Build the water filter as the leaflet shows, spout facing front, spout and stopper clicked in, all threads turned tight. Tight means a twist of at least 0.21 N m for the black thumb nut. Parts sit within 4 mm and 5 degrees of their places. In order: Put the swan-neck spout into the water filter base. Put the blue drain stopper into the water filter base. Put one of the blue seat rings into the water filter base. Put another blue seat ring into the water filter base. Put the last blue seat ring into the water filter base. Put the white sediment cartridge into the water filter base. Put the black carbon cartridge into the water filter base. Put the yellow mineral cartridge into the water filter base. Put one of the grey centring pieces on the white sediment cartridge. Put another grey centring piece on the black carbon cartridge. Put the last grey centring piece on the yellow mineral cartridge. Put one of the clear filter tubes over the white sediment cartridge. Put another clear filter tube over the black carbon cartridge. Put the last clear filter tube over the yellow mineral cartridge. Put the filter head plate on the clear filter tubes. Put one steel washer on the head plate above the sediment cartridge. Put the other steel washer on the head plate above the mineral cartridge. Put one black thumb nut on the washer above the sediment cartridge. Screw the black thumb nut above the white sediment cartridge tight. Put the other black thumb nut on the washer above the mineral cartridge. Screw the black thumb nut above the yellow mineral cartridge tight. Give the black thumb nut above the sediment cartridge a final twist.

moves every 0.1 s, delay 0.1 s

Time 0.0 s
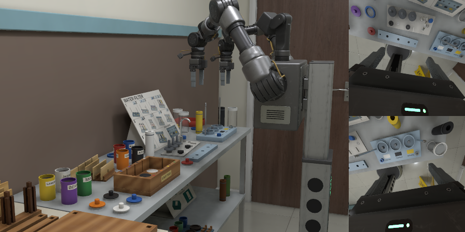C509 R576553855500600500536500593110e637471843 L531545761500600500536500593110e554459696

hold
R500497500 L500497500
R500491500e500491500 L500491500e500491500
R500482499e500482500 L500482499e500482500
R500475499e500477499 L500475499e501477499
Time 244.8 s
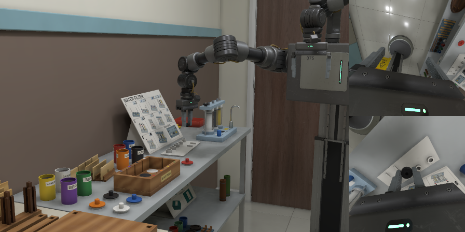C509 R519592759500600500435500424028e559498720 L632526651500600500410500544110e695443642

R521473546501467499500e492472524
R521475547501468499500e491474527
R521476547500468499500
R521477547500468500500
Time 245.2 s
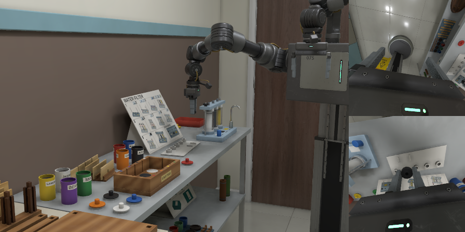C509 R528580779500600500477500403028e555486730 L632527651500600500410500544110e695443642

R521478548500467500500
R521480549501468499500e491479537
R521481549501468499500e494474542
R522483548500468500500e494480542
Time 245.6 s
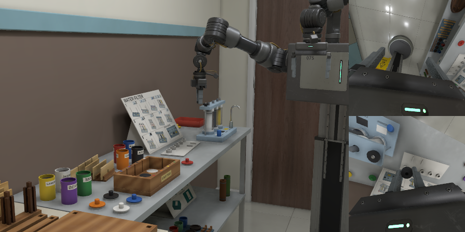C509 R537570799500600500524500403028e551479744 L631526651500600500410500544110e695443642

R522484549500467500500e493488542
R521485550501467500500e494491543
R521486550501468499500
R522487549500468499500
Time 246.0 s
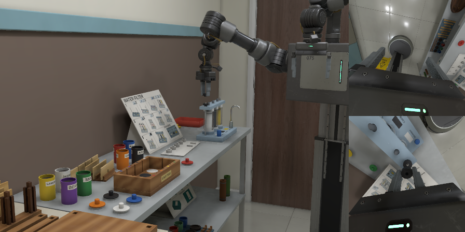C509 R546563820499600500566500425028e548472762 L632526652500600500410500544110e695443642

R523489550500468500500
R523491551500468500500
R522493551501468500500e509490550
R522496550501468500500e512491551
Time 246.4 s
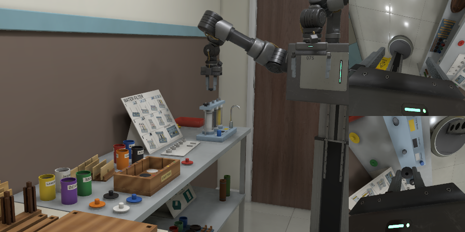C509 R555558842500600500593500463028e547470784 L632526652500600500410500544110e695443642

R523500550500468500500e509502552
R522506550501468500500e507513551
R521512548501468500500
R517520540501473500500
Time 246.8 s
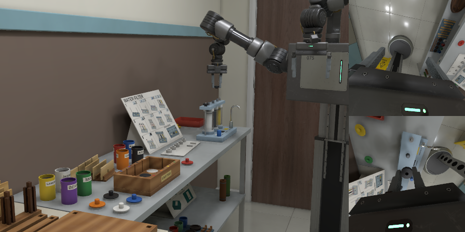C509 R565558863500600500600500510028e552470806 L632526651500600500410500544110e695443642

R512526529500480500500
R507524516500489500500
R503518506501495500500
R501509501
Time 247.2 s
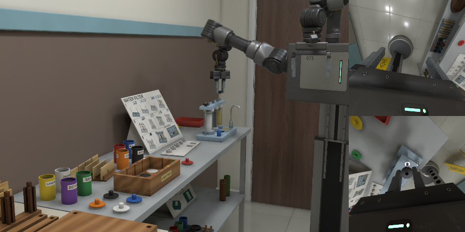C509 R570568877500600499592500540028e553479821 L632526652500600500410500544110e695443642

hold
R500500500
hold
hold
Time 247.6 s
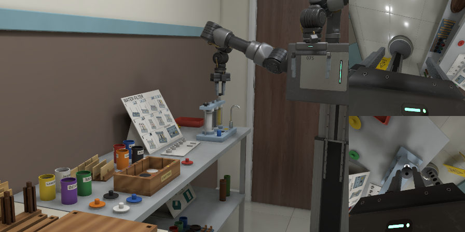C509 R570571877500600500591500541028e553481821 L632527651500600500410500544110e695443642

R500501500
R500502499
R500503499
R500504500
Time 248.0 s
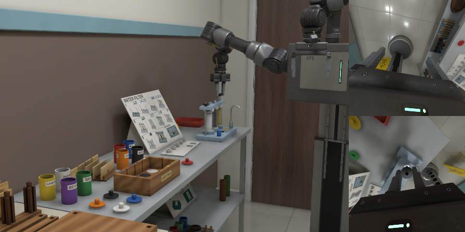C509 R570571877500600500591500541028e553481822 L631526652500600500410500544110e695443642

R501505500
R501506500
R500506500
R500506500
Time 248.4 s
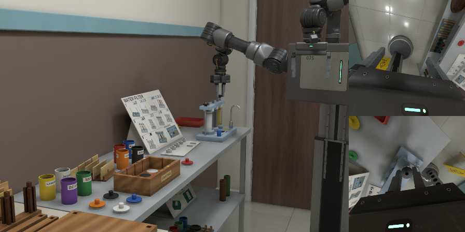C509 R570573877500600500591500541028e553482822 L632526652500600500410500544110e695443642

R500506500
R500505500
R500503500
hold
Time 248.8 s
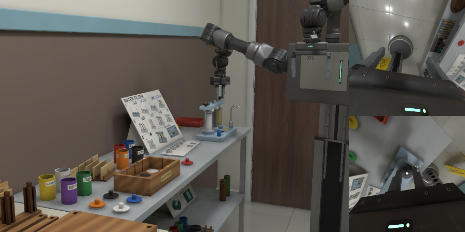C509 R570576877500600500591500541029e552483823 L632526652500600500410500544110e695443642

hold
R500501500500522500500
R500501500500544500500
R500501500500553500500
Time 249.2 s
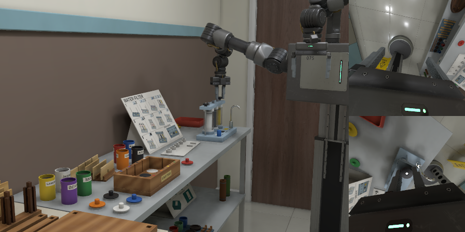C509 R570576877500600500598500520028e553483823 L632526651500600500410500544110e695443642

R500501500500554500500e506489502
R500501500500554500500
R500501500500554500500
R500501500500554500500
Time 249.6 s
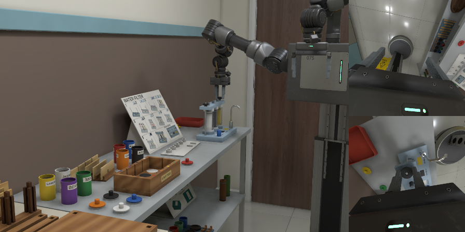C509 R570576877500600500583500445028e555479823 L632526651500600500410500544110e695443642

R500501500500553500500e501499501
R500501500500553500500
R500501500500554500500e501499500
R500502500500554500500e498504500
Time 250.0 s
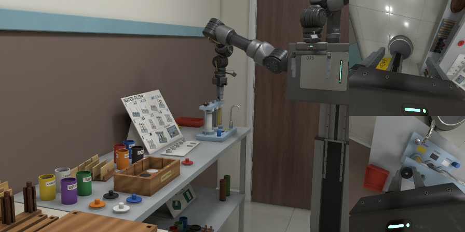C509 R570576877500600500519500402028e556477824 L632526651500600500410500544110e695443642

R500502500500554500500
R500502500500553500500
R500502500500553500500e499502500
R500502500500553500500
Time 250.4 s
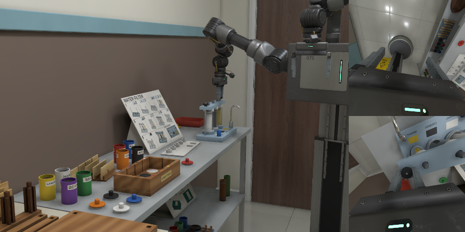C509 R570576877500600500443500418028e556476824 L632527651500600500410500544110e695443642

R500502500500553500500e499502500
R500502500500554500500e498503500
R500502500500554500500
R500502500500554500500e499502500
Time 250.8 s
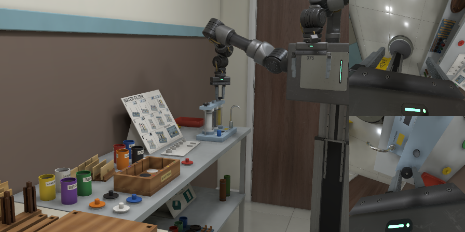C509 R570576877500600500401500483028e556477824 L632526651500600500410500544110e695443642

R500502500500553500500
R500502500500553500500
R500502500500553500500e499503500
R500502500500554500500
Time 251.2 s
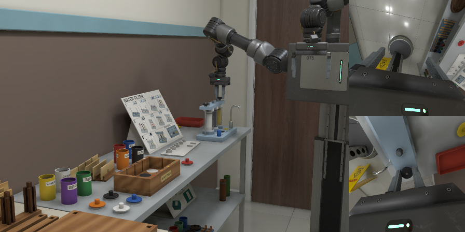C509 R570576877500600500418500558028e557476824 L632526651500600500410500544110e695443642

R500502500500554500500e500501501
R500502500500554500500e498504501
R500502500500553500500
R500502500500554500500
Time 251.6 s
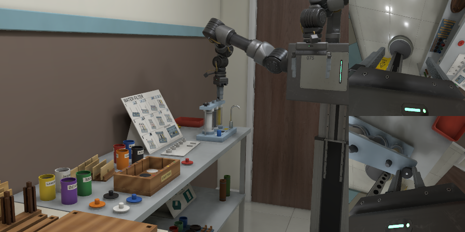C509 R570576877500600500484500599028e556477824 L632526651500600500410500544110e695443642

R500502500500551500510
R500502500500531500508
R500502500500511500500
R500501500
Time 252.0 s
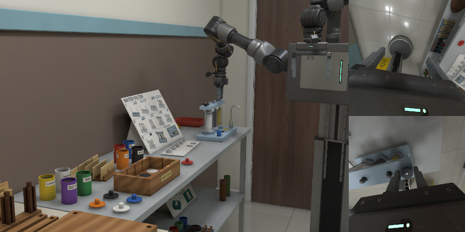C509 R570577877500600500541500591036e558475825 L632526652500600500410500544110e695443642

R500499500500496500500
R500499500500477500500
R501499500500457500500
R501500500500447500500
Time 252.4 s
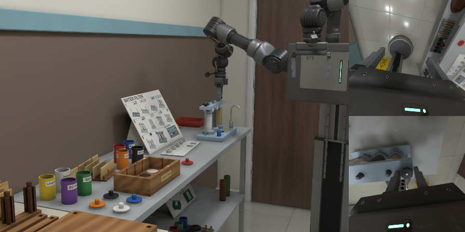C509 R570577877500600500520500598036e557475825 L632526651500600500410500544110e695443642

R500500500500444500500
R500500500500444500500
R500500500500444500500
R500500500500445500500
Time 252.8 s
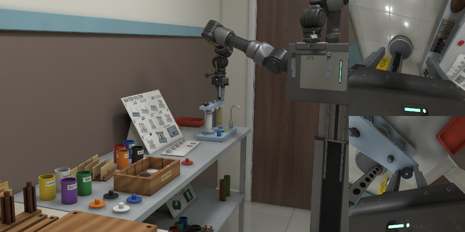C509 R570577877500600500442500581036e555479823 L631526652500600500410500544110e695443642

R500500500499444500500
R501500500499444500500
R500500500500444500500
R500500500500445501500
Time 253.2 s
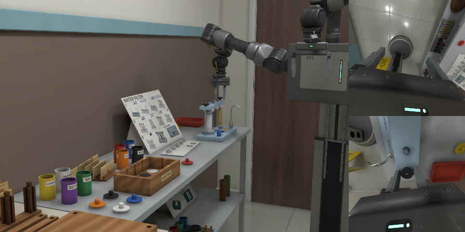C509 R570577877501600500401501512036e552484823 L632526652500600500410500544110e695443642

R500500499500444500500e499503500
R501500499500444500500e500499499
R501499500500444500500
R501499500500445500500e500500500
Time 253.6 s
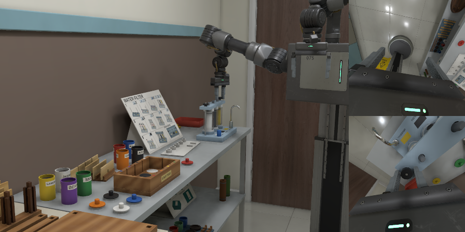C509 R570577877500600500424500435036e552485823 L632526652500600500410500544110e695443642

R500500500500444500500e502497501
R500500500500444500500
R500500500500445500500e499503500
R500500500500445500500e501498501
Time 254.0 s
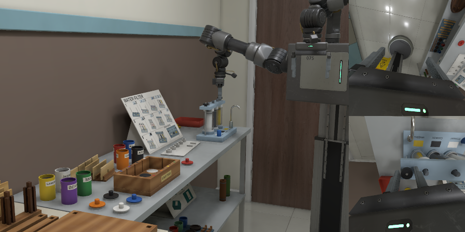C509 R570577877500600500497500400036e551485822 L632526652500600500410500544110e695443642

R500500500500445500500
R500499500500444500500e500501501
R500500500500444500500e502497501
R500500500500444500500
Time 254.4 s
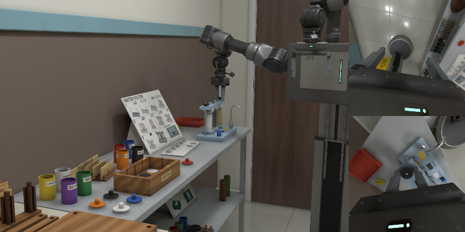C509 R570577877500600500571500429036e551486822 L632526652500600500410500544110e695443642

R501500500500444500500e500502501
R501500500500445500500e502496501
R500500500500445500500
R500499499500444500500
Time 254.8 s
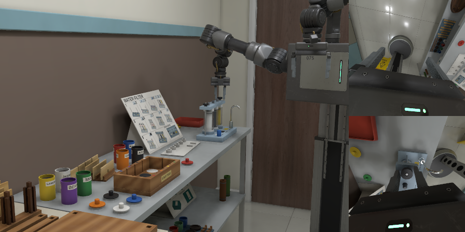C509 R570577877499600500600501504036e552485823 L631526652500600500410500544110e695443642

R500500500500448499500
R500500500500468500500
R500500500500488500500
hold
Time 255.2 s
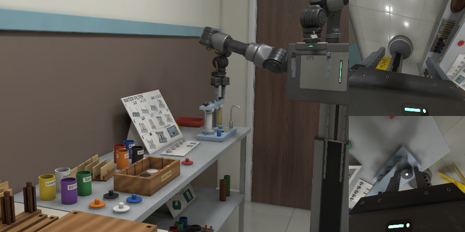C509 R570577877500600500580500560036e551487823 L631526652500600500410500544110e695443642

hold
R500499500500501500464
hold
R500500500
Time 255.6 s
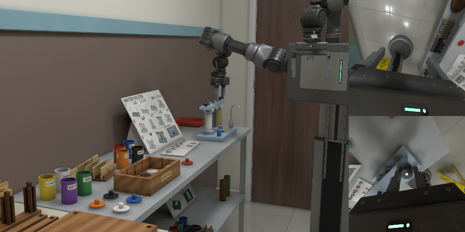C509 R570577877500600500580500560030e551487823 L632526652500600500410500544110e695443642

hold
R500500500500504500500
R500500500500523500500
R500500500500543500500
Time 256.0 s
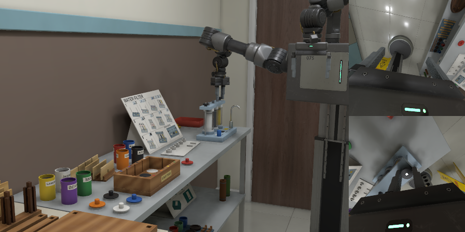C509 R570577877500600500584500555029e551487823 L632526652500600500410500544110e695443642

R500500500500553500500e505490502
R500500500500556500500
R500500500500556500500
R500500500500555500500
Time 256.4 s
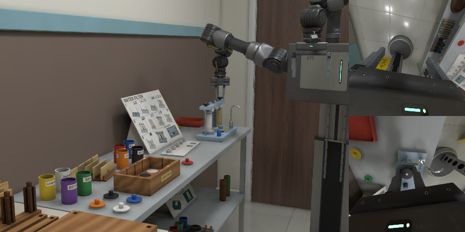C509 R570577877500600500598500480029e552484823 L632526651500600500410500544110e695443642

R500500500500556500500
R500500500500555500500
R500500500500555500500e506488501
R500500500500556500500
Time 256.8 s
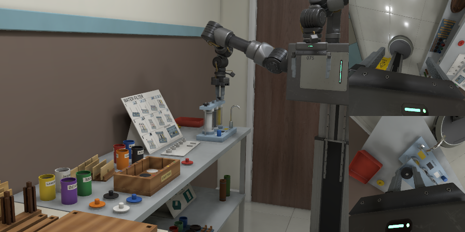C509 R570577877500600500553500415029e554481823 L632526651500600500410500544110e695443642

R500500500500556500500
R500500500500556500500e500500500
R500500500500556500500
R500500500500555500500e499501499
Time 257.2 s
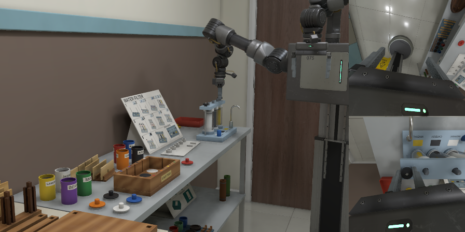C509 R570577877500600500473500404029e556477824 L632526652500600500410500544110e695443642

R500500500500555500500e499502500
R500500500500555500500
R500500500500556500500e499501499
R500500500500556500500
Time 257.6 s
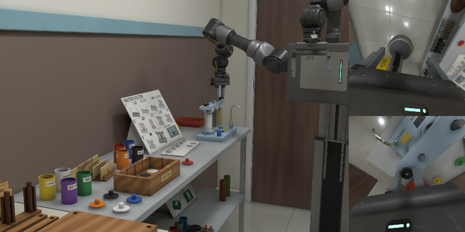C509 R570577877500600500411500454029e556477824 L632526652500600500410500544110e695443642

R500500500500556500500e501499501
R500500500500556500500e498502500
R500500500500555500500
R500500500500555500500e500500500
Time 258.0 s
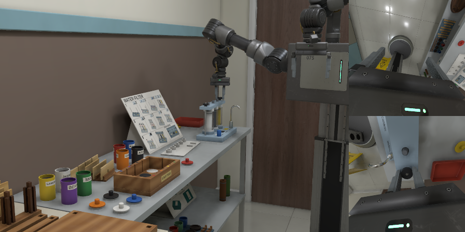C509 R570577877500600500406500534029e556478824 L632526652500600500410500544110e695443642

R500500500500556500500e499502499
R500500500500556500500
R500500500500556500500e500501500
R500500500500556500500
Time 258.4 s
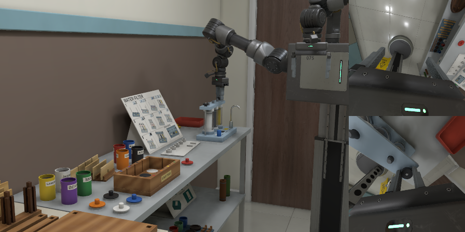C509 R570577877500600500461500592029e556477824 L632526652500600500410500544110e695443642

R501500500500555500500
R500501500500552500510
R500500500500533500507
R500500500
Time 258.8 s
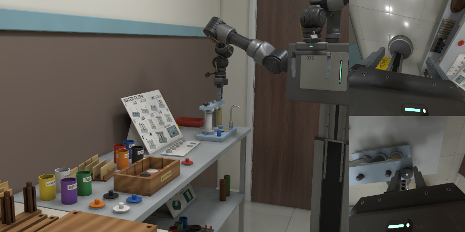C509 R570577877500600500536500593039e557476825 L632526651500600500410500544110e695443642

R501500500500502500500
R500500500500496500500
R500500500500477500500
R500500500500456500500
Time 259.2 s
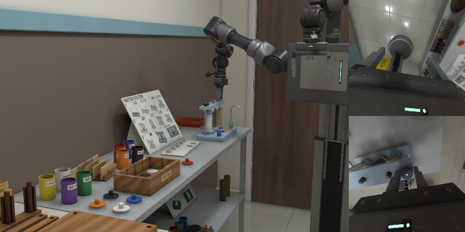C509 R570577877500600500534500594036e558475825 L632526652500600500410500544110e695443642

R500500500500446500500
R500500500500445500500
R501500500500444500500
R501499500500445500500
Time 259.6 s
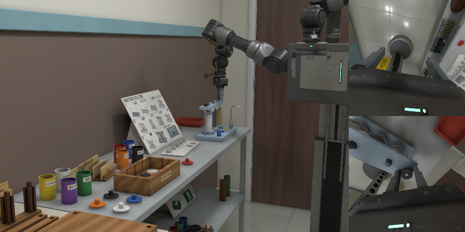C509 R570577877500600500458500591036e555479824 L631526652500600500410500544110e695443642

R500499499500445500500
R500500499500444500500
R500500500500445500500
R500500500500444500500
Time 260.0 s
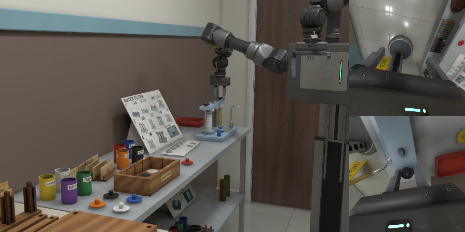C509 R570577877500600500405500531036e553483823 L632526652500600500410500544110e695443642

R500500500500444500500
R501500500500444500500e499502500
R501500500500445500500
R501500500500445500500
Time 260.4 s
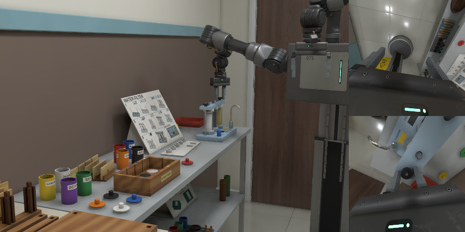C509 R570577877500600500413500451036e552485823 L631526652500600500410500544110e695443642

R500500500500444500500e500499500
R499500500500444500500e503495502
R500499500500444500500
R501499500500444500500e500500500
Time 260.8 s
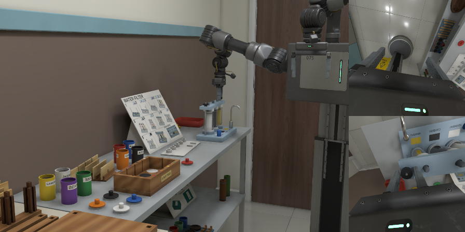C509 R570577877500600500476500403036e551485823 L631527652500600500410500544110e695443642

R500500500500444500500e502497501
R500500500500444500500
R501500500500444500500e499503500
R500500500500445500500e501498501
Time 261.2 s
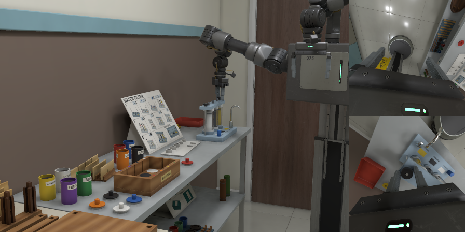C509 R570577877500600501556501417036e551486823 L632526652500600500410500544110e695443642

R500500500500445500500
R501499500500445500500e500502501
R501500500500445500500e502497501
R500500499500445500500
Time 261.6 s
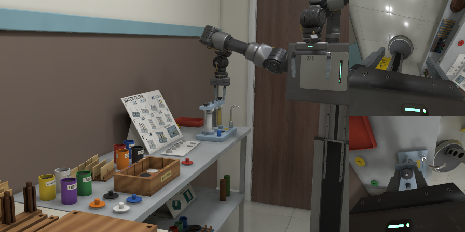C509 R570577877499600500599501484036e551486823 L632527652500600500410500544110e695443642

R500499499500444500500
R500500500500448499500
R500500500500467499500
R500500500500488500500
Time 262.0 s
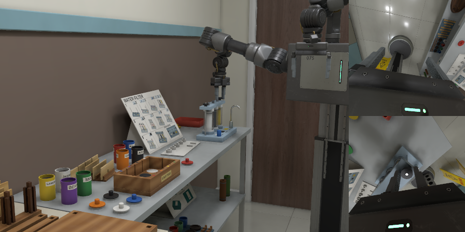C509 R570577877500600500582500557036e551487823 L632526652500600500410500544110e695443642

hold
hold
R501499500500501500464
R500500500
